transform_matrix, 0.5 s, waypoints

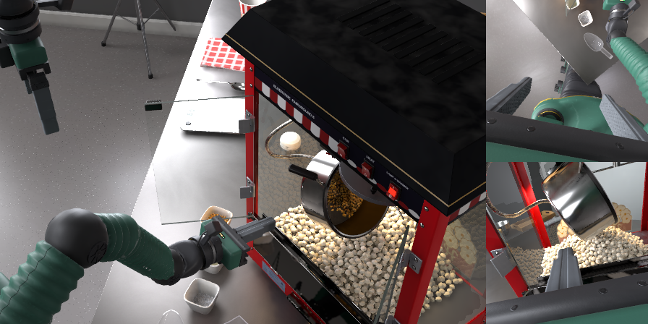R 719 62 288, 96 18 -21, 18 -98 0, 0. L 339 181 673, 0 0 -100, 0 -100 0, 110. Base. Camera 263 -771 1395, 31 65 -70, 90 -44 -1
right matrix: 0.205 0.181 0.962 0.719 0.039 -0.983 0.177 0.062 0.978 0.001 -0.208 0.288; gripper: 0.000
left matrix: 1.000 0.000 -0.002 0.339 0.000 -1.000 0.000 0.181 -0.002 0.000 -1.000 0.673; gripper: 0.110
base: 0.000 0.000 0.000

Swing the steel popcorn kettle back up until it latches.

right matrix: 0.201 0.181 0.963 0.804 0.034 -0.983 0.178 0.079 0.979 -0.003 -0.204 0.254
left matrix: 1.000 0.000 -0.001 0.337 0.000 -1.000 0.000 0.181 -0.001 0.000 -1.000 0.673
